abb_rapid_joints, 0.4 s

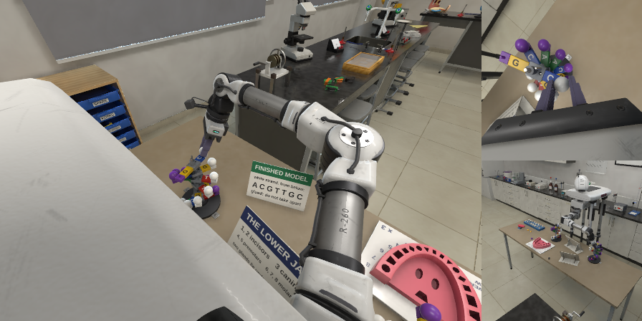R joints -13 101 -93 76 -57 79 -57, 531 517 211, -37 19 -91, 58 82 -6, 27. Torso joints 684. Base. Head 44 43. Camera 227 55 661, 53 51 -68, 69 -72 0
MoveAbsJ [-13.4,100.6,-93.0,76.3,-56.7,78.9,-56.9], vmax, fine, tool0;
g_MoveTo 27.3;
Set_torso [683.5];
Set_base [0.0,0.0,0.0];
Set_head [43.8,43.0];

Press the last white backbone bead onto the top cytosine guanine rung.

MoveAbsJ [-13.9,99.6,-94.5,76.2,-57.7,78.5,-57.0], vmax, fine, tool0;
g_MoveTo 18.1;
Set_torso [682.0];
Set_base [0.0,0.1,0.0];
